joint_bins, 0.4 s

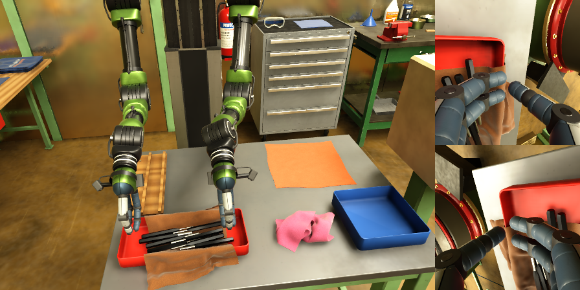R joints -11 26 76 -11 -32 -165, 785 -98 951, 50 8 -86, -87 -3 -50, 5, tips 0 -11 144, 12 11 146, -12 11 145. L joints -10 23 80 -27 -37 -154, 772 152 952, 50 8 -86, 86 8 50, 2, tips 0 10 144, 12 -10 146, -12 -9 145. Torso joints 658. Base. Camera 1353 162 1560, -84 -4 -54, -3 100 -4

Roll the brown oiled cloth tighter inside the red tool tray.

133 104 152 136 138 120 0 128 130 129 128 125 129 128 125 129 131 111 141 123 141 132 0 128 127 129 128 130 129 128 131 129 128 128 128 128
